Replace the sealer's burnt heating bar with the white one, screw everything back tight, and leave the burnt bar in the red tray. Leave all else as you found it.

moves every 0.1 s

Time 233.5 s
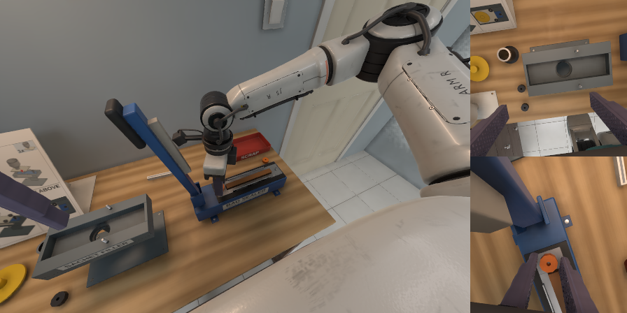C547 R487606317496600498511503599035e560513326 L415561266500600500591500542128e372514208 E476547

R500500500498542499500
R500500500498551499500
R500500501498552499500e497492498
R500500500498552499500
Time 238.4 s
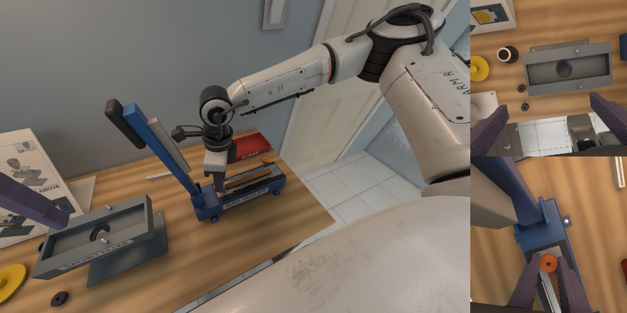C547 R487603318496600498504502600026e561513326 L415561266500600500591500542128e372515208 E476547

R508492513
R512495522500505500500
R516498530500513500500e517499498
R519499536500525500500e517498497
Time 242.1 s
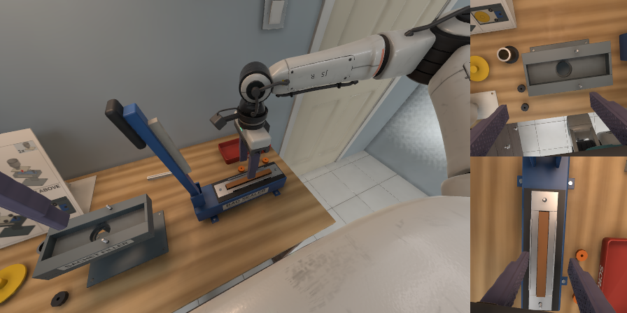C547 R508597329500600500464500593062e581513322 L415562266500600500591500542128e372515208 E476547

R502500489499488500500
hold
hold
hold
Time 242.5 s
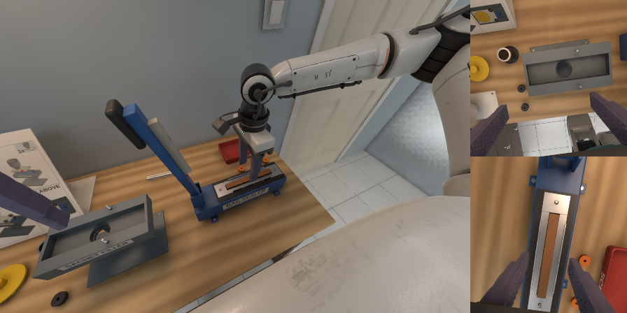C547 R508597327500600500458500591062e582512322 L415562266500600500591500542128e372515208 E476547

R500512499500501499500
R500523499
R500525500
R499520500500501500500
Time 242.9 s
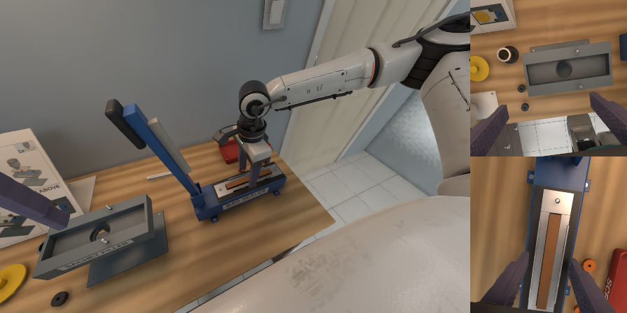C547 R508605327501600500459501591062e580515323 L415562266500600500591500542128e372515208 E476547

R500515500
R500511500
R500506500
hold
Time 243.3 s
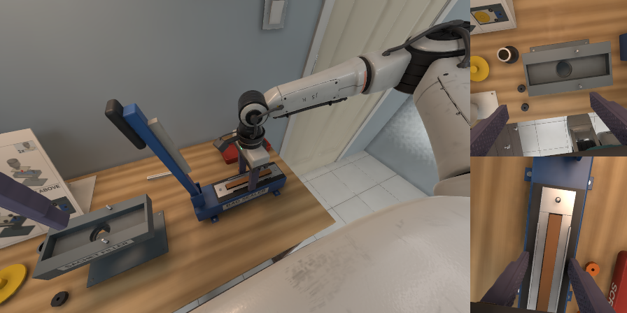C547 R508609327501600500460501592062e579518324 L415562266500600500591500542128e372515208 E476547

hold
R500500500500500500460
R500500500500500500460
R500500500500500500460
hold
R500500500500500500460
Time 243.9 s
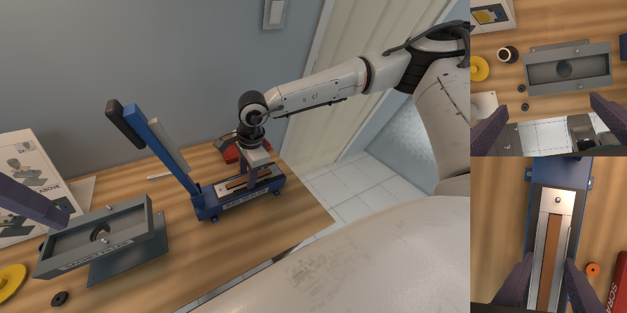C547 R508609327501600500460500592048e579518324 L415562266500600500591500542128e372515208 E476547

R500500500500500500490
R500499500500500500490
R500494500500500500490
R500488500
R500484499
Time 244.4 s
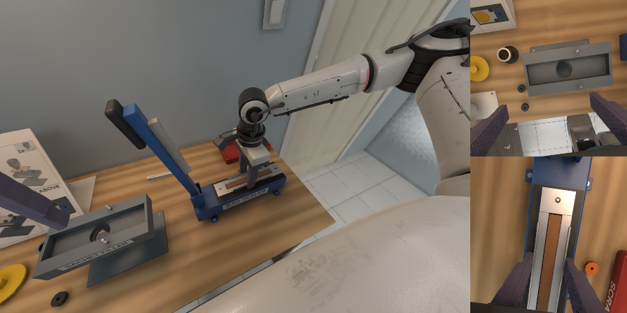C547 R508607327501600500460501592048e579517324 L415562266500600500591500542128e372515208 E476547

R501482496
R503484484
R504489471e505490496
R502494461e499489497
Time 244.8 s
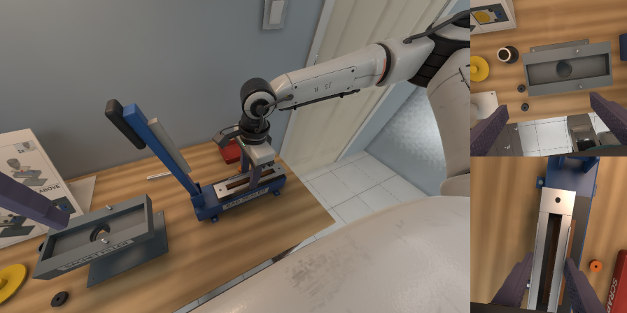C547 R509601320501600500460500592048e582513322 L415562266500600500591500542128e372515208 E476547

R498499455
R491505454
R486512459
R489526473
